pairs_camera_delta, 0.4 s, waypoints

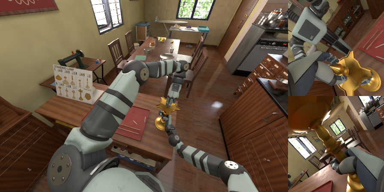R 119 122 705, -74 -47 48, 68 -55 49, 0, tips 12 40 102, 17 43 106, 4 37 103, -10 38 102. L 148 33 567, -1 69 73, 35 -68 65, 42, tips 13 -12 104, 20 -67 105, 5 -67 105, -8 -34 55. Base. Head 33 46. Camera 1548, 0 -69 -72

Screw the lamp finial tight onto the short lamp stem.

R: position x=+0 y=+0 z=+0 rotation rx=+0.0 ry=+0.0 rz=-0.1 thumb thumb_x=+2 thumb_y=+13 thumb_z=-7 index index_x=-1 index_y=-15 index_z=-7 middle middle_x=+0 middle_y=-2 middle_z=-1 ring ring_x=+0 ring_y=+0 ring_z=+0 | L: position x=-1 y=+0 z=-1 rotation rx=+0.0 ry=-34.0 rz=-35.5 grip=+1 thumb thumb_x=+0 thumb_y=+0 thumb_z=+0 index index_x=+0 index_y=+0 index_z=+0 middle middle_x=+0 middle_y=+0 middle_z=+0 ring ring_x=+0 ring_y=+1 ring_z=-1 | base forward=+0 left=+0 turn_left=+0.0
